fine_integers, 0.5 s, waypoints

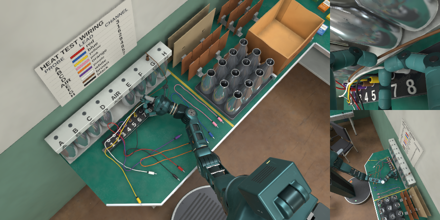R 676 -176 80, 85 27 -45, -43 -14 -89, 9, tips 0 -21 136, 7 4 134, -8 4 134. Base. Camera 190 252 1505, 24 -30 -92, -77 -64 1
67561,-17570,7987,-17279,12504,-7753,872,0,-2096,13619,715,413,13366,-758,438,13398,0,0,0

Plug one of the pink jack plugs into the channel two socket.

54749,-25320,7480,-21590,16027,-4304,2661,0,-2132,13668,1866,1064,13698,-1861,1061,13632,-4,0,1
